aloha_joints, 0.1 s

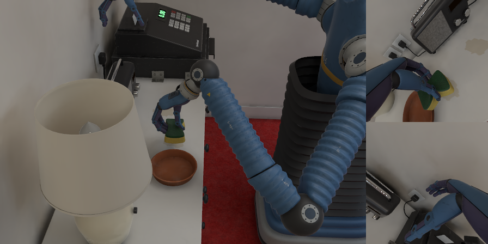R joints 110 21 -78 81 -115 88 -122, 878 11 286, 0 0 -100, 100 0 0, 116, tips 15 -27 139, 23 111 142, 6 111 142, -11 111 137. L joints 50 51 -22 123 49 -98 39, 673 350 79, 0 0 -100, -100 0 0, 37, tips 15 -11 144, 23 -64 143, 6 -62 143, -11 -65 138. Torso joints 226. Camera 574 1400 905, 5 -79 -61, -100 -6 0
[0.870, 0.893, -0.388, 2.155, 0.848, -1.719, 0.687, 0.32, 0.015, -0.011, 0.144, 0.023, -0.064, 0.143, 0.006, -0.062, 0.143, -0.011, -0.065, 0.138, 1.918, 0.360, -1.360, 1.418, -2.000, 1.541, -2.123, 1.00, 0.015, -0.027, 0.139, 0.023, 0.111, 0.142, 0.006, 0.111, 0.142, -0.011, 0.111, 0.137, 0.226]

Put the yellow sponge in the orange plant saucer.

[0.798, 0.981, -0.306, 2.134, 0.910, -1.650, 0.627, 0.19, 0.015, -0.016, 0.144, 0.023, -0.059, 0.142, 0.006, -0.059, 0.141, -0.011, -0.063, 0.138, 1.917, 0.360, -1.361, 1.418, -2.000, 1.541, -2.123, 1.00, 0.015, -0.027, 0.139, 0.023, 0.111, 0.142, 0.006, 0.111, 0.142, -0.011, 0.111, 0.137, 0.226]
